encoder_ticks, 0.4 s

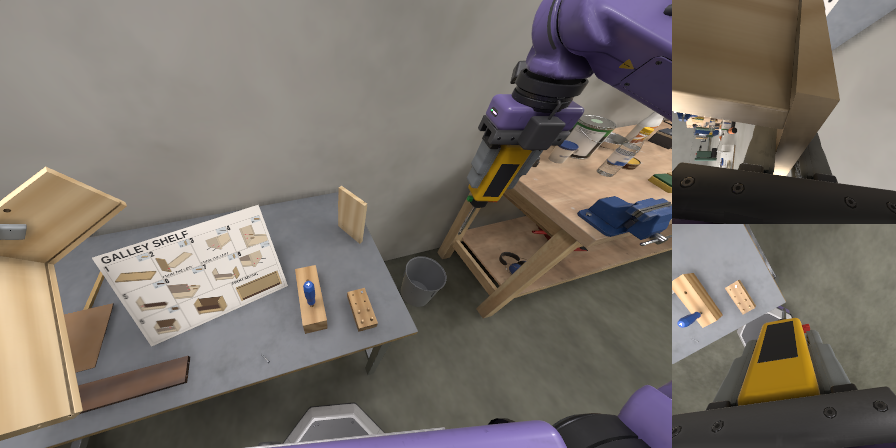R joints 148 57 62 99 -4 -138 -80, 433 -289 520, 1 0 -100, -12 -99 0, 46. L joints 119 99 86 84 -19 -107 -31, 448 534 451, 51 -58 -64, 81 58 11, 19. Torso joints 827. Base. Camera 130 -5 762, 67 -5 -74, -8 -100 0
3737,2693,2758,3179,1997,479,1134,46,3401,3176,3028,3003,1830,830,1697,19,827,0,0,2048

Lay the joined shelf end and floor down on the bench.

3742,2692,2757,3177,2003,474,1136,36,3383,3255,3145,3035,1732,771,1909,0,826,0,0,2048
